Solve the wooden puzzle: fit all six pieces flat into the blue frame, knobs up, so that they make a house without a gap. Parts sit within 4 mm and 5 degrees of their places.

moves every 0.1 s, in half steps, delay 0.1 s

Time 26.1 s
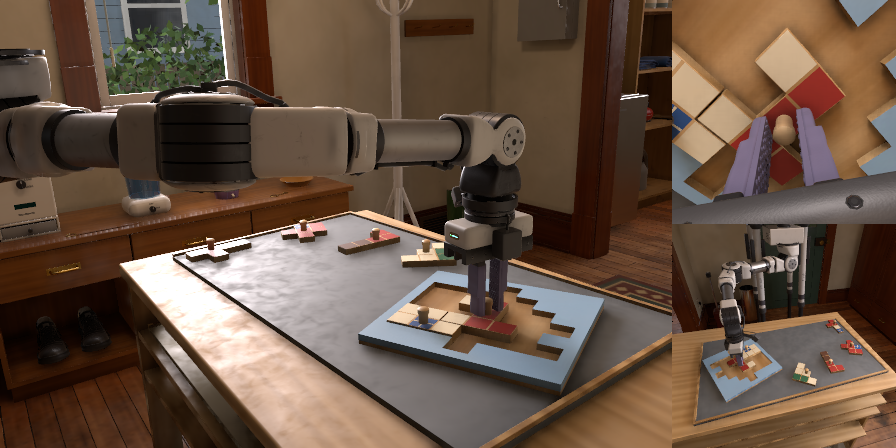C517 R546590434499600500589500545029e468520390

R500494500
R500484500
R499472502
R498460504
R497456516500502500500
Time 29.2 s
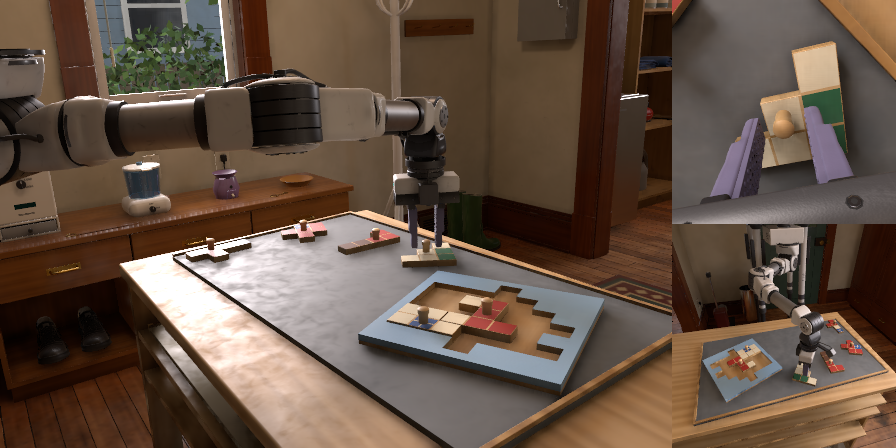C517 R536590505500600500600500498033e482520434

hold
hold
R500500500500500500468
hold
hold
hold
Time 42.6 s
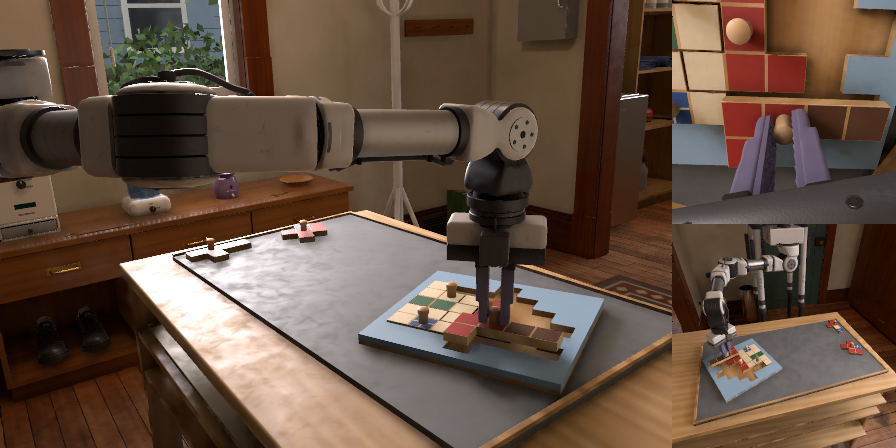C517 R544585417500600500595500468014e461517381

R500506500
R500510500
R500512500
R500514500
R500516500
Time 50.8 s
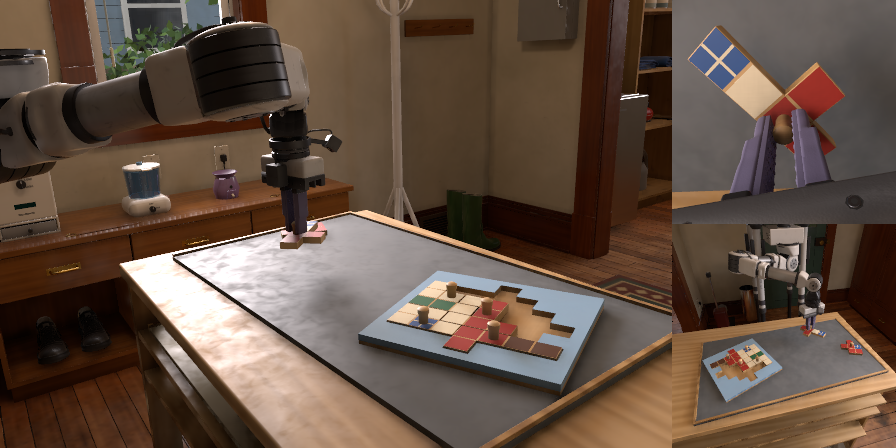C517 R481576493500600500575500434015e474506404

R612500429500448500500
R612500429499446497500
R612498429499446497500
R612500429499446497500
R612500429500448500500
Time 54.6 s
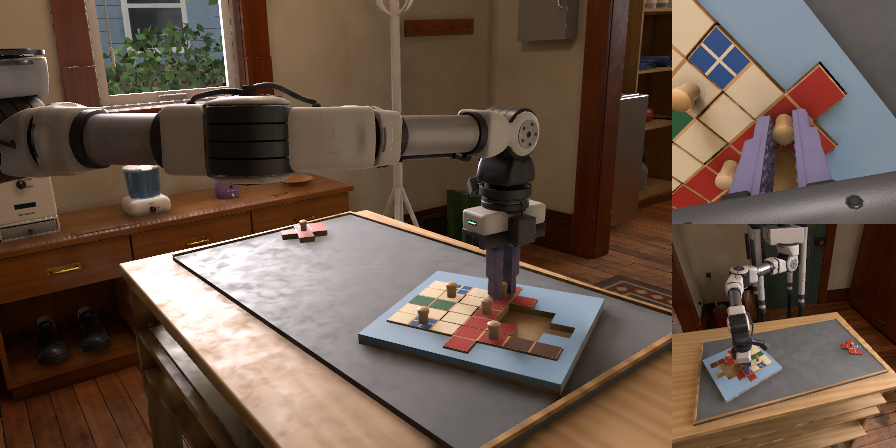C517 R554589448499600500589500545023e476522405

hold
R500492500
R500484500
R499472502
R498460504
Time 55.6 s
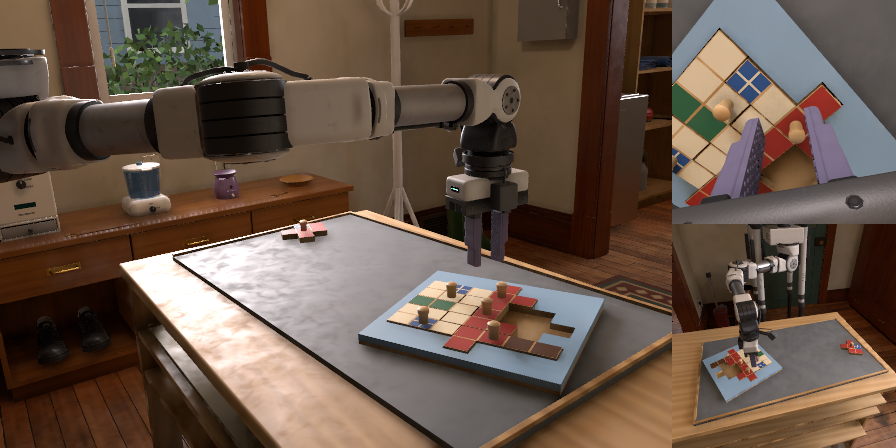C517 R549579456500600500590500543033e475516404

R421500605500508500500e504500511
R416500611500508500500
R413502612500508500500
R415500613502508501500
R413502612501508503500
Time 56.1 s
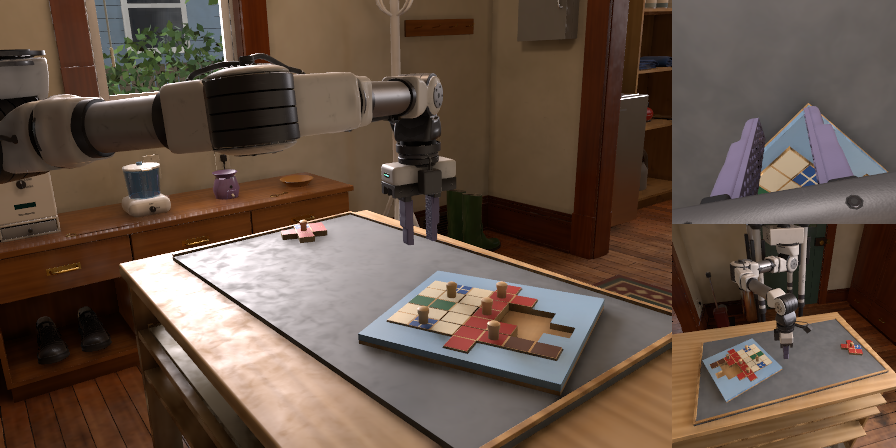C517 R527579483501600500593499536033e476515408

R415500613501510503500
R415500613500510500500
R415500613500508500500
R413500612500508500500
R413500612502508501500
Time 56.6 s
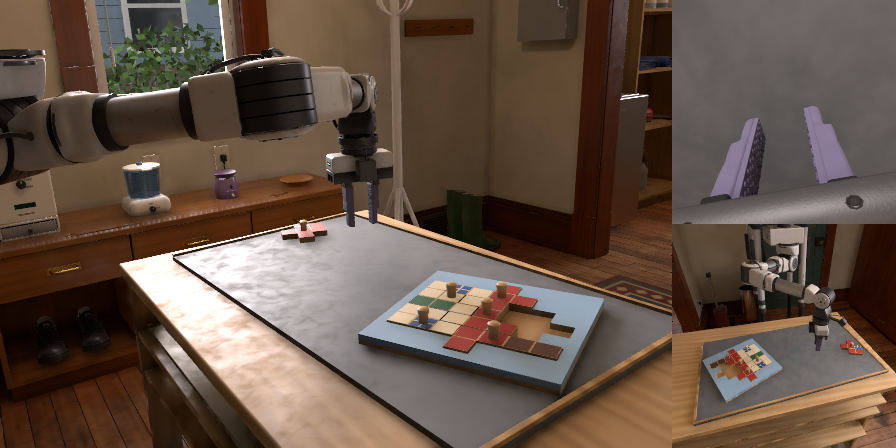C517 R505579513500600500596500528033e481513424

R413500612502508501500
R419500608502508501500
R426502598500508500500
R437506582500506500500
R453512562500504500500
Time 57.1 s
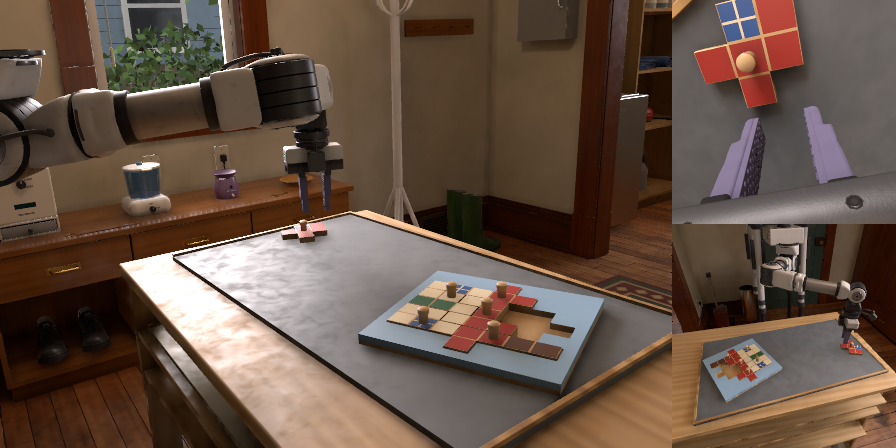C517 R484579540500600500598500521033e481513448

R469516541502504501500
R484516521
R495512507
R499506502
hold
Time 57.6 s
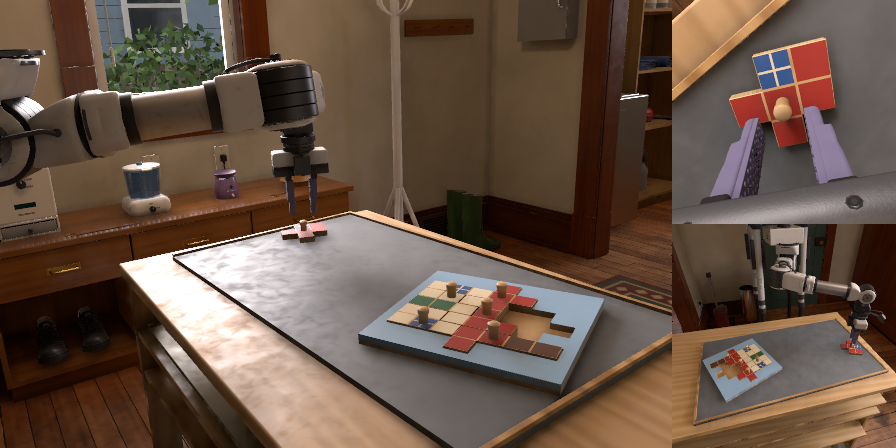C517 R478582547500600500598500519033e480515458

hold
hold
R498510499
R498522499e501516503
R500532500e502526501
R500536500e501522503
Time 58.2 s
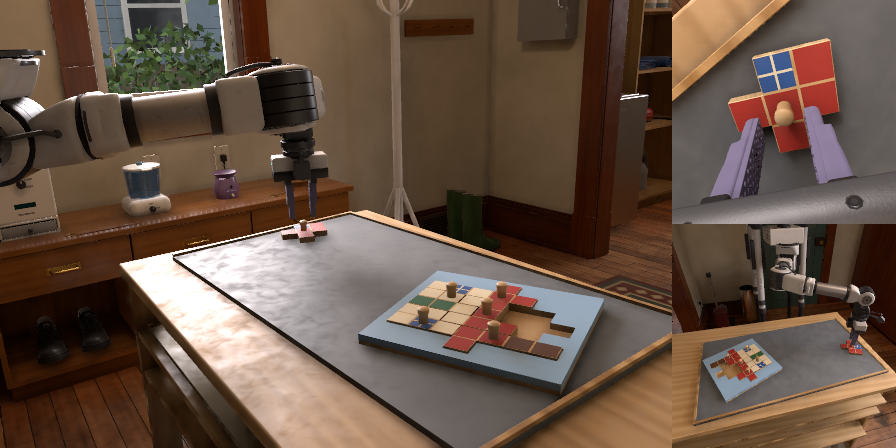C517 R478585547500600500598500519033e480516458

R500528500
R500518500
R500508500
R500504500
hold
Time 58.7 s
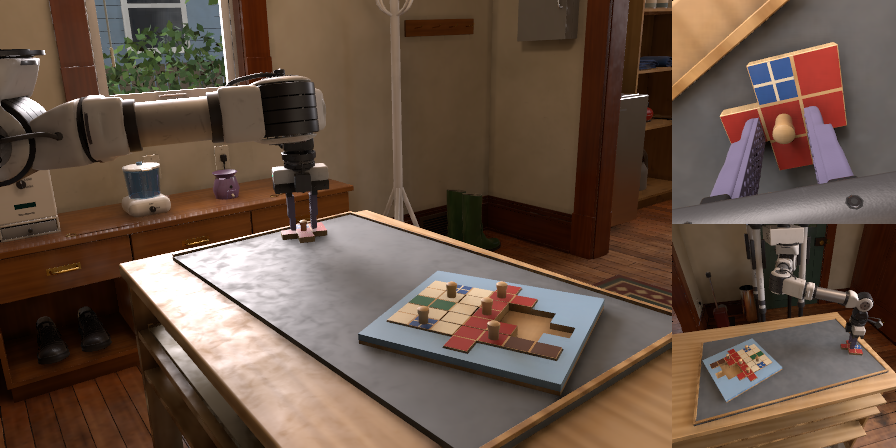C517 R478591547500600500598500519033e480520458

R500500500500500500468
hold
hold
hold
hold
hold
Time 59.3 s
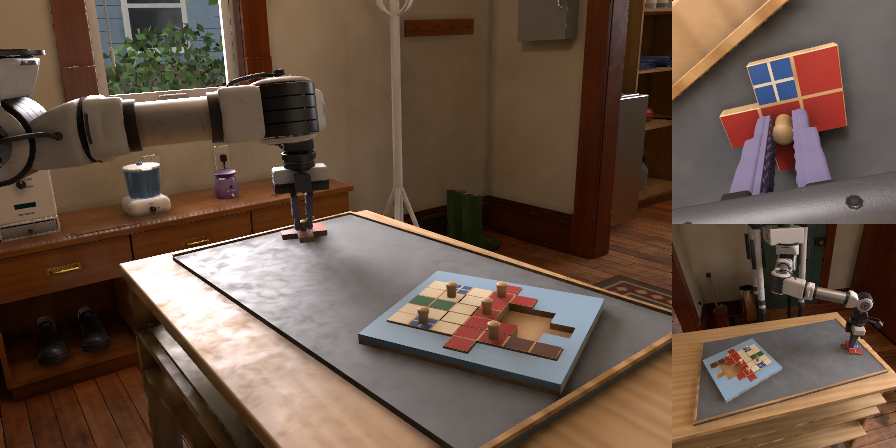C517 R478591547500600500598500519015e480520458

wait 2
R500488500
R500474500
R502458496
R505450493500498500500
R514448478500496500500
R527452459500492500500
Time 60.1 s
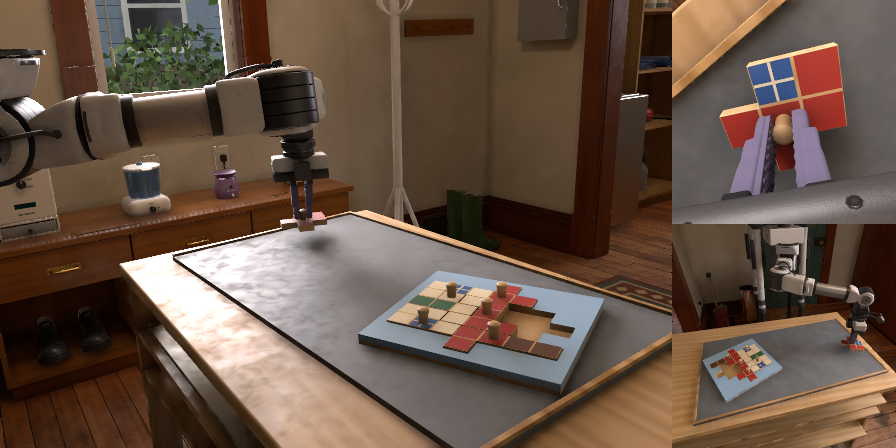C517 R478583547500600500598500520015e480516457

R544468436500488500500
R556486418500484500500
R566496400498482499500
R573498390498480499500
R575500385500480500500
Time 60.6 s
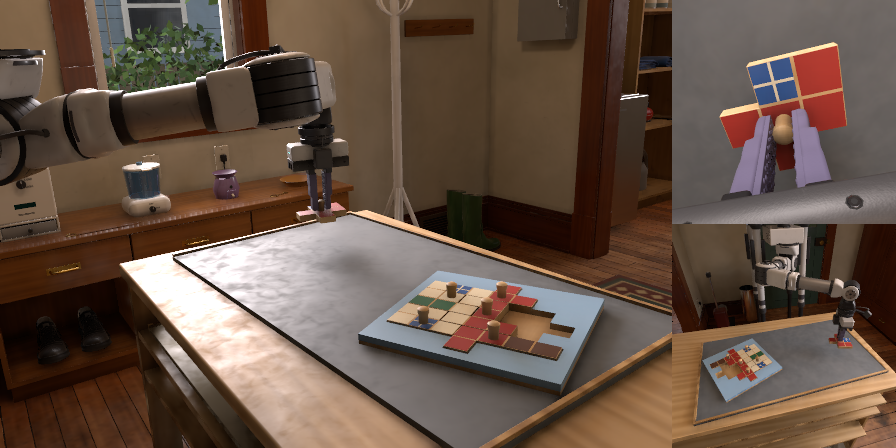C517 R490576529500600500595500531015e481512440

R575500385499480502500
R574500386497478501500
R576500387498478499500
R577500385500480500500
R577500385500480500500
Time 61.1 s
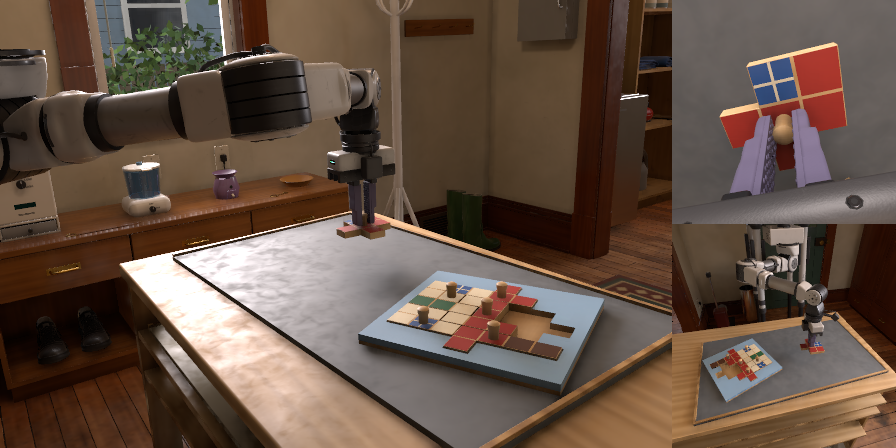C517 R510576500500600500587500549015e479513415

R574500386498478499500
R574500386498478499500
R575500385500478500500
R577500385500480500500
R577500385498480499500
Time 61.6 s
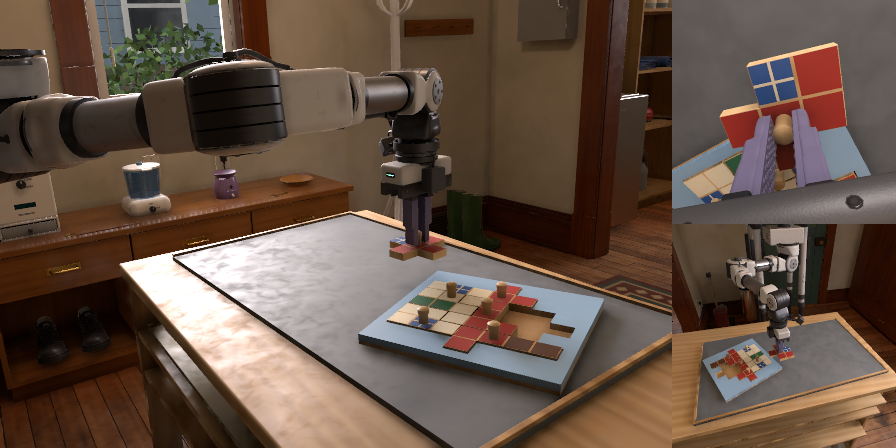C517 R528576473499600500578500563015e473514400

R574500386498478499500
R574500388501478498500
R573498390501480498500
R566498400498482499500
R556500418498484499500
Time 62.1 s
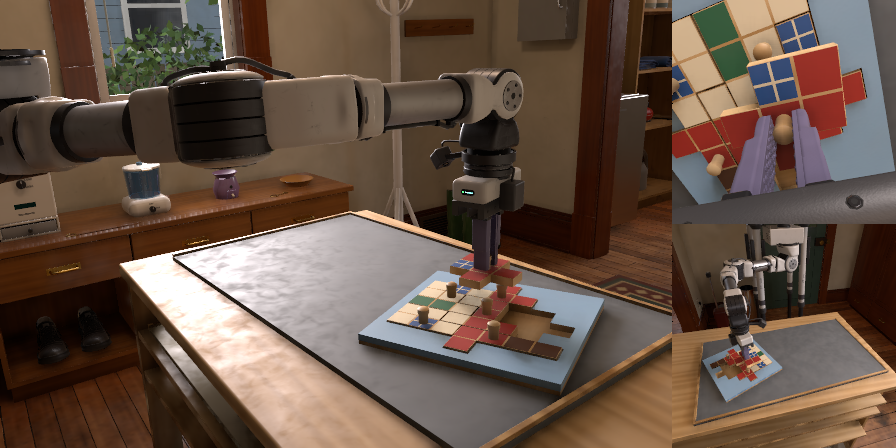C517 R549576440499600501563500578015e471516396

R542506440499488497500
R529514460501492498500
R515526480
R505534493500498500500
R500532500
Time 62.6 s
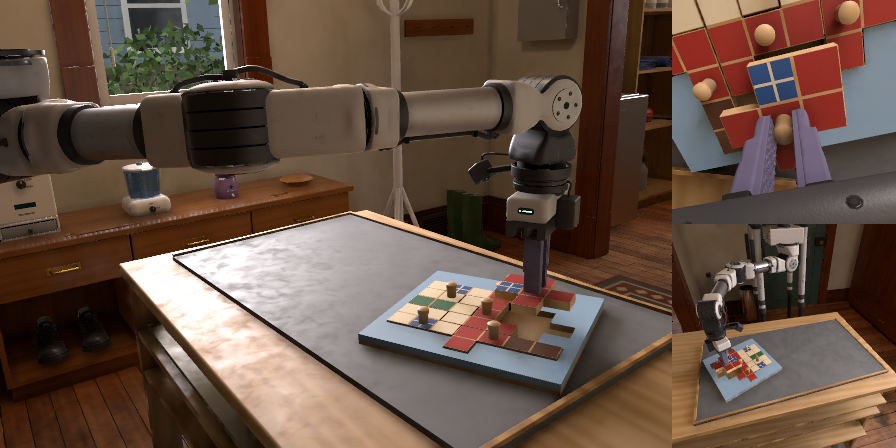C517 R559579425500600501556500583015e473518399

R500524500
R500514500
hold
hold
hold
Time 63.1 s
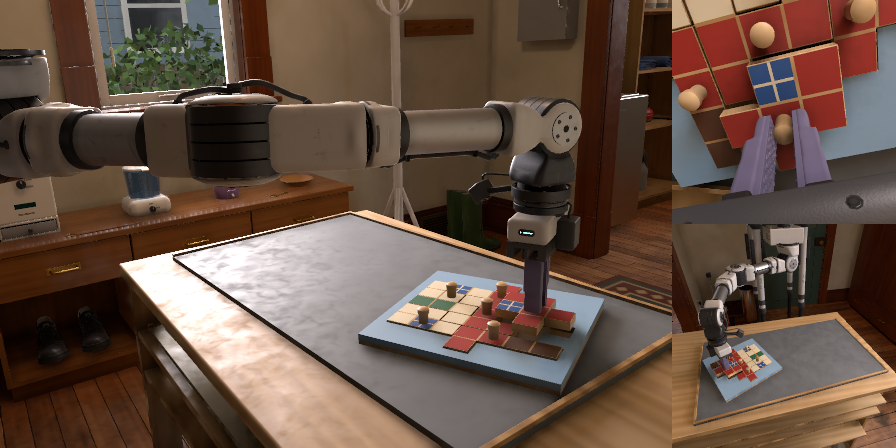C517 R559585425500600500555500583015e473521399

R500502500
R502506501
R502510501
R500512500
R500512500
R500514500
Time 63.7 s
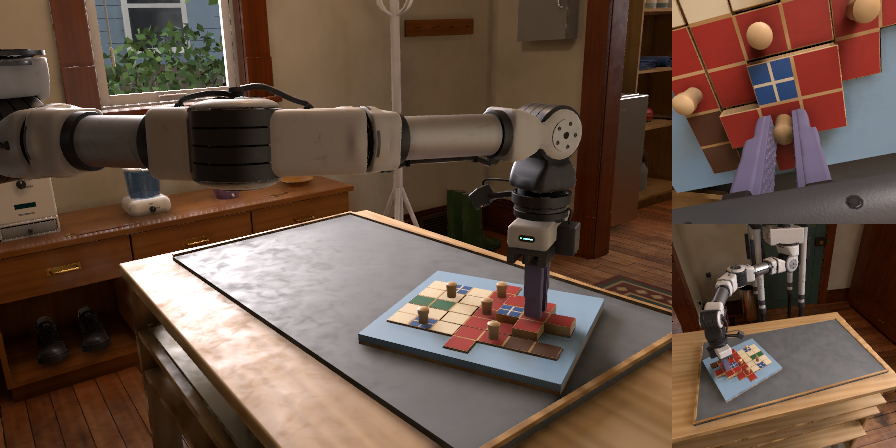C517 R559587425500600500555500583015e473522399

R500514500
R500512500
R500506500
hold
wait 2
R500502500500500500518
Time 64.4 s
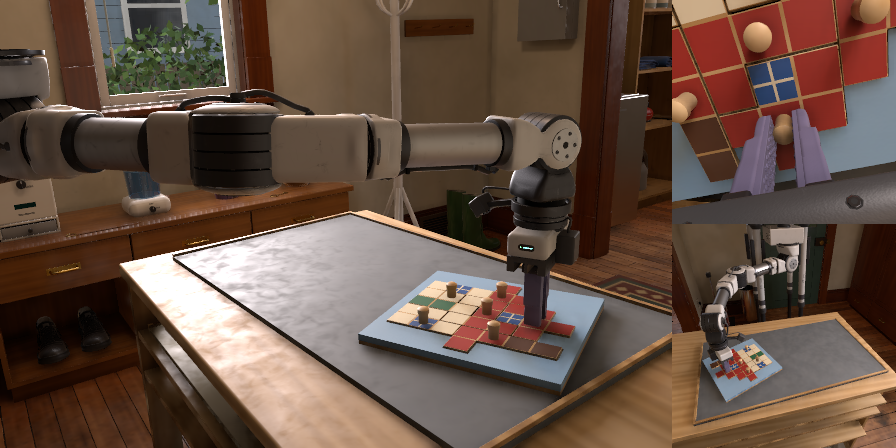C517 R559589425500600500555500583015e473523400

hold
hold
hold
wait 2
R500498500
R500488500
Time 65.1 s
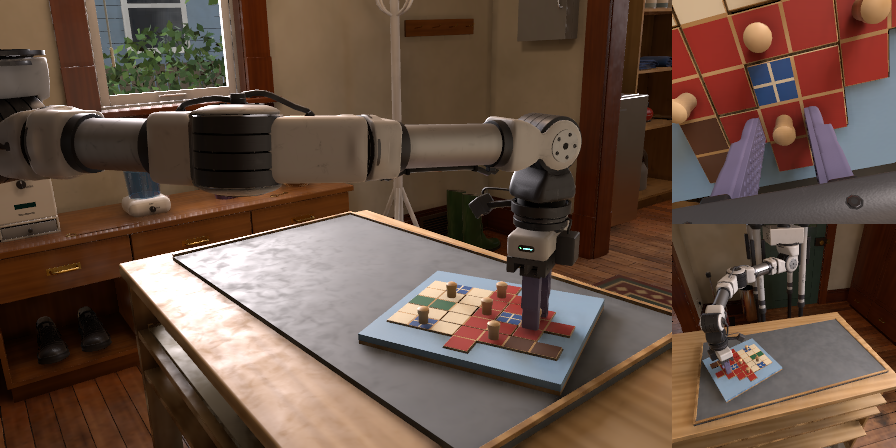C517 R559590425500600500555500583033e473524400

R500472500500500500540
R500452500500500500540
R497436501500500500540
R488426501500498500540
R478422501500498500540
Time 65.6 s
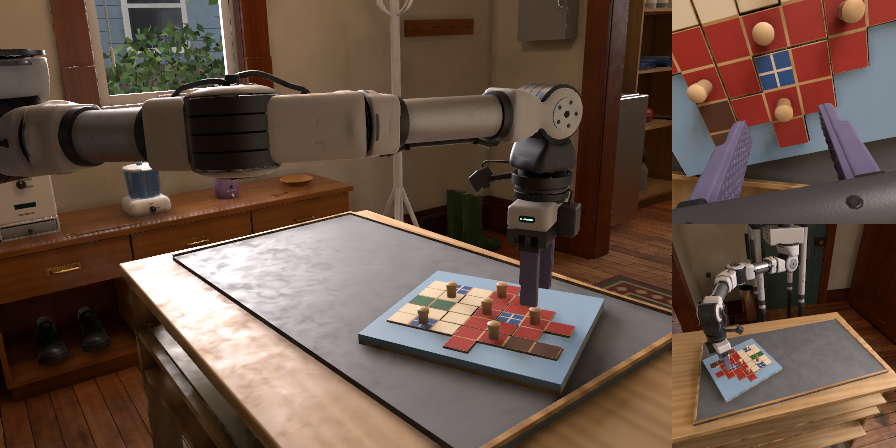C517 R559579426500600500555500583061e473519399

R464426502500500500540
R453434503500502500538
R446454502e468480453
R451474502499500502500
R466490502
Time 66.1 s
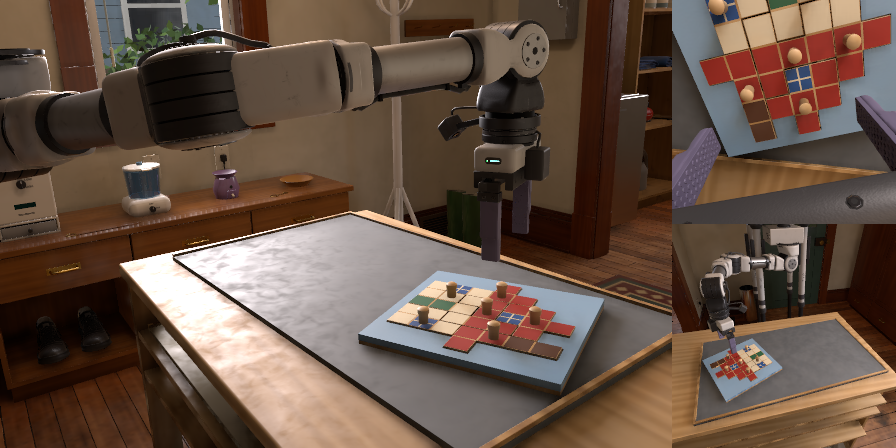C517 R548563426501600500555500583110e467510390

R479498504
R488500501
hold
hold
hold
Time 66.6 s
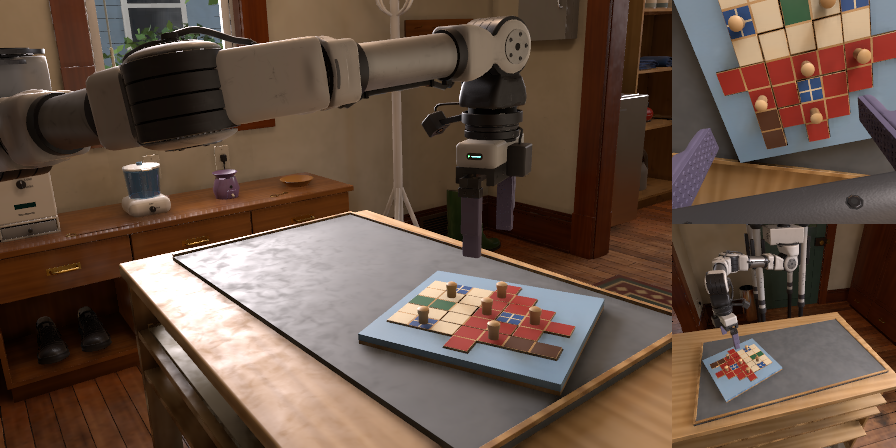C517 R544562426500600500555500584110e464509386

hold
hold
hold
hold
hold
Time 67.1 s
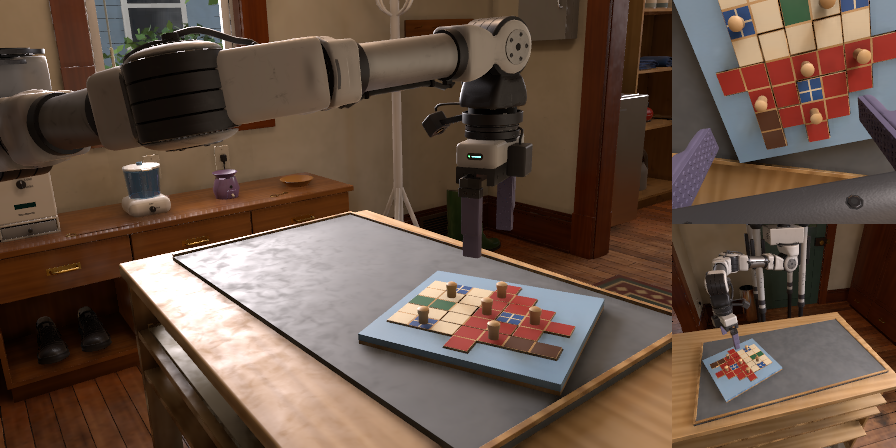C517 R544562427500600500555500584110e464509386

hold
hold
hold
hold
hold
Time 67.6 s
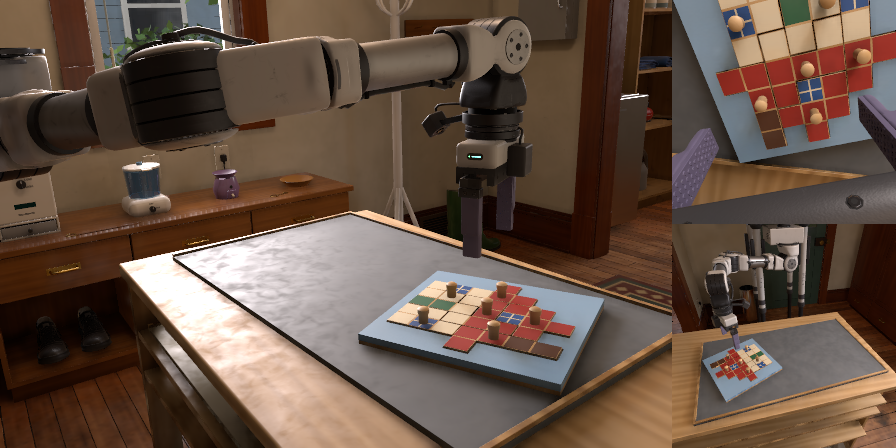C517 R544562427500600500555500584110e464509386

done
